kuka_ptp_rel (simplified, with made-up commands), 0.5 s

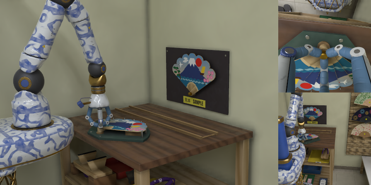R joints 35 19 32 143 -26 23 -46, 337 -24 35, 0 0 -100, 42 91 0, 10, tips 0 -15 131, 11 6 132, -11 5 131. Torso joints 524. Base. Camera -391 -1358 473, 56 80 -19, 82 -58 -3

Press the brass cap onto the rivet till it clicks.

PTP_REL {A1 -1.26, A2 0.97, A3 -1.35, A4 0.06, A5 -1.50, A6 -0.99, A7 1.41}
GRIP(0.0)
SET_thumb({thumb_x 0.0, thumb_y 4.5, thumb_z -3.6})
SET_index({index_x -6.2, index_y -2.2, index_z -6.8})
SET_middle({middle_x 5.8, middle_y -1.6, middle_z -6.4})
